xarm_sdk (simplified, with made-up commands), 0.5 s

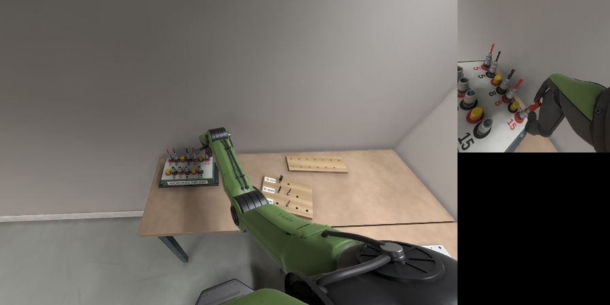R 696 -92 119, 7 -1 -100, 98 17 7, 12, tips 17 27 107, 18 66 108, 6 44 67, -10 42 59. Base. Head -17 49. Camera 125 -23 755, 63 -20 -75, -30 -96 0
arm.set_servo_cartesian([696.3, -91.5, 118.9, 176.1, 1.4, 100.0])
arm.set_gripper_position(110)
arm.move_thumb(17.4, 27.2, 107.3)
arm.move_index(17.8, 65.6, 108.1)
arm.move_middle(6.1, 43.8, 67.3)
arm.move_ring(-10.1, 41.6, 59.4)
base.move(0.0, 0.0, 0.0)
head.move(-17.2, 48.7)

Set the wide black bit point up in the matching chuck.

arm.set_servo_cartesian([696.0, -91.6, 134.6, 176.1, 1.4, 100.0])
arm.set_gripper_position(108)
arm.move_thumb(17.4, 28.2, 106.7)
arm.move_index(17.7, 66.4, 108.1)
arm.move_middle(6.1, 43.7, 73.9)
arm.move_ring(-10.1, 40.0, 65.8)
head.move(-17.0, 48.7)
